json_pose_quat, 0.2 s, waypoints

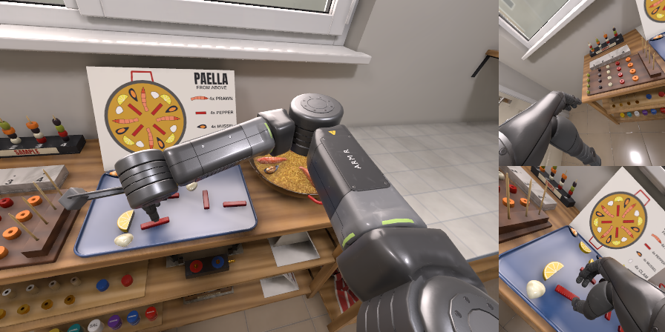R 501 -104 56, 0 0 -100, 97 -24 0, 27, tips 15 26 124, 24 68 125, 6 68 126, -10 40 66, -21 39 60. L 444 401 240, 0 0 -100, -100 0 0, 96, tips 15 12 123, 21 -106 124, 4 -106 125, -13 -107 122, -28 -104 102. Base. Head -39 34. Camera 140 -53 481, 56 -52 -65, -62 -78 10
{"right": {"position": [0.501, -0.104, 0.056], "rotation": [0.000, 0.788, 0.616, 0.000], "gripper": 0.027, "thumb": [0.015, 0.026, 0.124], "index": [0.024, 0.068, 0.125], "middle": [0.006, 0.068, 0.126], "ring": [-0.010, 0.040, 0.066], "little": [-0.021, 0.039, 0.060]}, "left": {"position": [0.444, 0.401, 0.240], "rotation": [0.002, 0.707, -0.707, 0.000], "gripper": 0.096, "thumb": [0.015, 0.012, 0.123], "index": [0.021, -0.106, 0.124], "middle": [0.004, -0.106, 0.125], "ring": [-0.013, -0.107, 0.122], "little": [-0.028, -0.104, 0.102]}, "base": [0.000, 0.000, 0.000], "head": [-0.678, 0.586]}

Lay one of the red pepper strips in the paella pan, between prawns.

{"right": {"position": [0.501, -0.098, 0.055], "rotation": [-0.001, 0.789, 0.614, 0.002]}, "left": {"position": [0.443, 0.400, 0.240], "rotation": [0.001, 0.707, -0.707, 0.000]}, "head": [-0.675, 0.586]}
